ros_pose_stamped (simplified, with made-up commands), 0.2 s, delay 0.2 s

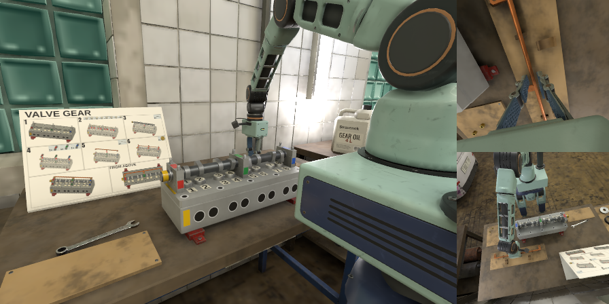R 616 -179 861, 0 0 -100, 100 0 0, 24. Base. Camera -89 393 1159, 81 -52 -27, -53 -85 2
pose: {position: {x: 0.6164, y: -0.1786, z: 0.8611}, orientation: {x: 0.708, y: 0.707, z: -0.002, w: 0.000}}
gripper: {position: 0.0236}
base: {forward: 0.0000, left: 0.0000, turn_left: 0.000}

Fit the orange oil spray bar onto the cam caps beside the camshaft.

pose: {position: {x: 0.6162, y: -0.1786, z: 0.8550}, orientation: {x: 0.708, y: 0.707, z: 0.001, w: 0.000}}
